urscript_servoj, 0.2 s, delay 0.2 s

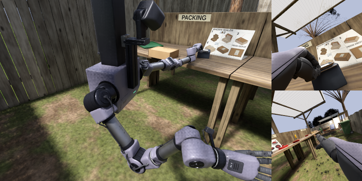R joints 33 3 112 26 -70 48, 656 -176 868, 46 76 -47, 89 -38 25, 5, tips 56 104 74, 26 102 126, 5 147 108, -20 142 100, -44 121 87. L joints 58 66 18 -42 -15 86, 379 1025 937, 35 72 -61, 2 -65 -76, 0, tips 16 -43 122, 21 -54 125, 5 -57 124, -11 -40 62, -27 -38 57. Torso joints 148. Base. Camera 458 -657 1332, -40 78 -48, 90 44 -3
servoj([0.5713, 0.0503, 1.9599, 0.4494, -1.2218, 0.8357]) # right
rq_move(241) # right
set_thumb([0.056, 0.104, 0.074]) # right
set_index([0.026, 0.102, 0.126]) # right
set_middle([0.005, 0.147, 0.108]) # right
set_ring([-0.020, 0.142, 0.100]) # right
set_little([-0.044, 0.121, 0.087]) # right
servoj([1.0078, 1.1475, 0.3190, -0.7394, -0.2679, 1.4929]) # left
rq_move(255) # left
set_thumb([0.016, -0.043, 0.122]) # left
set_index([0.021, -0.054, 0.125]) # left
set_middle([0.005, -0.057, 0.124]) # left
set_ring([-0.011, -0.040, 0.062]) # left
set_little([-0.027, -0.038, 0.057]) # left
set_torso([0.148])
set_base([0.000, 0.000, 0.0000])

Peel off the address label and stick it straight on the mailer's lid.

servoj([0.5722, 0.0479, 1.9591, 0.4475, -1.2219, 0.8351]) # right
set_thumb([0.055, 0.104, 0.074]) # right
set_index([0.025, 0.102, 0.126]) # right
set_middle([0.005, 0.146, 0.108]) # right
set_ring([-0.020, 0.143, 0.099]) # right
set_little([-0.044, 0.121, 0.086]) # right
servoj([0.8719, 1.1842, 0.5965, -0.3517, -0.4733, 1.2163]) # left
set_thumb([0.016, -0.056, 0.117]) # left
set_index([0.020, -0.042, 0.119]) # left
set_middle([0.005, -0.051, 0.121]) # left
set_ring([-0.011, -0.041, 0.057]) # left
set_little([-0.027, -0.038, 0.054]) # left
